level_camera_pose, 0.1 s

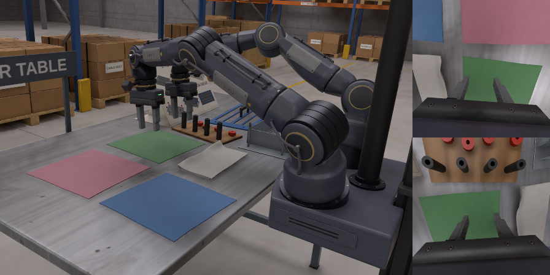R -66 388 1338, 9 99 -6, 81 -11 -58, 54. L -166 388 1200, 9 99 -6, -81 11 58, 53. Base. Camera 491, 2 33 94, 100 -5 0
R484597585509599494581489442054 L459597550509599494419511558053 B500500500

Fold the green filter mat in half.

R477600589503600497581496442054 L452599555503600498419503558056
